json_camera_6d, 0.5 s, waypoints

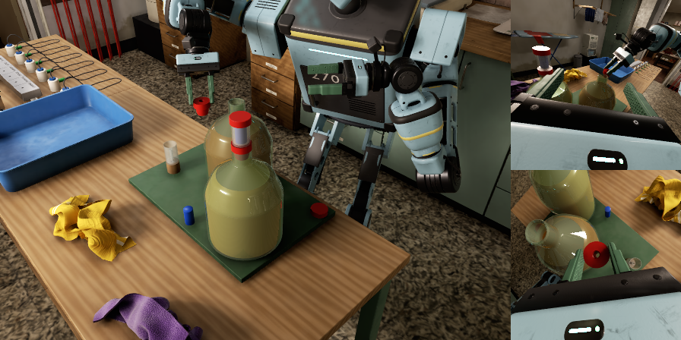R -144 -187 1191, 9 100 1, -99 9 -10, 44. L 135 -214 1044, -99 2 12, 9 -56 83, 110. Base. Camera 837, -2 -80 -60
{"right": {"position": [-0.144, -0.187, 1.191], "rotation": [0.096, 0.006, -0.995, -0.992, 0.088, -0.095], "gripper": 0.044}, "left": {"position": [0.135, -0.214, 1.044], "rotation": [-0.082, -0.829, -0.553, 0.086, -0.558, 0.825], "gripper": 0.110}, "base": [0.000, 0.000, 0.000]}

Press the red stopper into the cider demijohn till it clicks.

{"right": {"position": [-0.052, -0.255, 1.160], "rotation": [0.130, 0.007, -0.991, -0.985, 0.114, -0.128], "gripper": 0.034}, "left": {"position": [0.136, -0.213, 1.044], "rotation": [-0.082, -0.829, -0.553, 0.085, -0.559, 0.825], "gripper": 0.110}, "base": [0.000, 0.000, 0.000]}
